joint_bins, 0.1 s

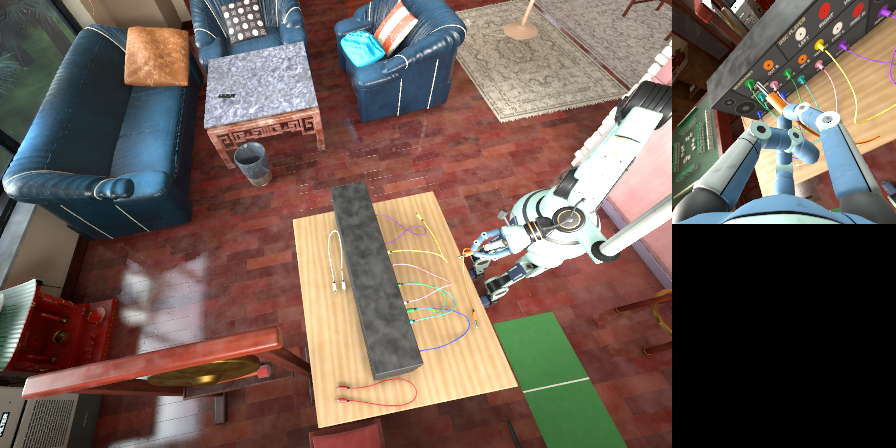R joints -34 -4 127 -87 37 -93, 477 150 346, 83 -12 -55, -56 -32 -77, 13, tips 0 28 102, 7 4 146, -7 5 146. Torso joints 304. Base. Camera 932 465 1254, -4 -51 -86, -97 24 -9

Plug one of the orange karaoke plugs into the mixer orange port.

135 134 126 133 125 124 32 128 128 128 128 128 128 128 128 128 128 128 128 128
